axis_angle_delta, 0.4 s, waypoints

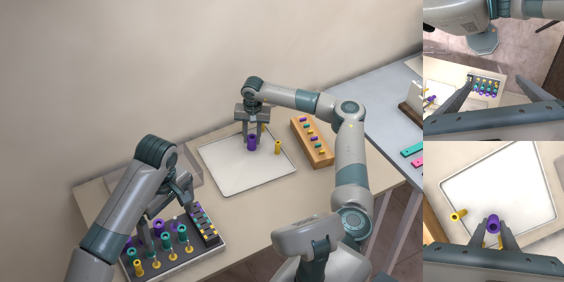R 627 -533 53, 0 0 -100, 87 50 0, 36. L 369 132 488, 0 0 -100, 0 100 0, 128. Base. Camera -198 573 1550, 46 -49 -74, -76 -65 -4

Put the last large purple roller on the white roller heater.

right position: 0.1 0.0 5.1; rotation: -0.82 -0.28 0.50 0.5; gripper: 2.6
left position: 0.0 0.1 0.0; rotation: 0.54 0.84 -0.02 0.2
base: 0.1 0.0 0.0
